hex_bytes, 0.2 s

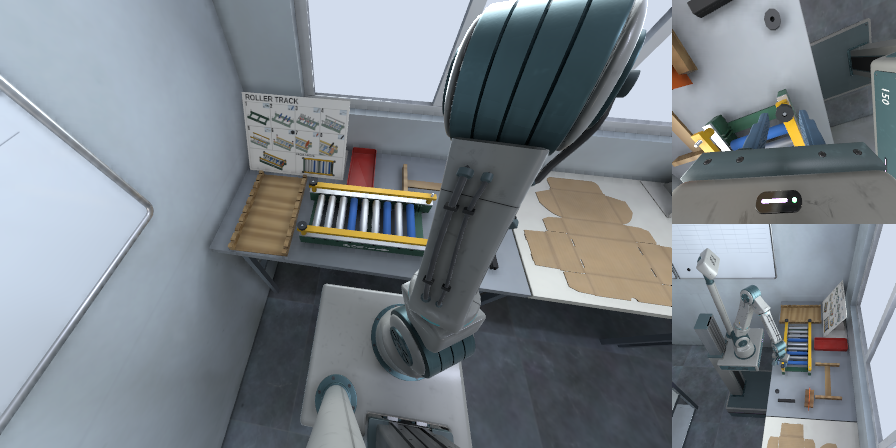R 331 584 317, 0 100 0, -42 0 -91, 43. Base. Camera 732, 0 85 52, 100 0 0

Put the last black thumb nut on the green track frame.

8D67FD7D68057FF5029CB800800800
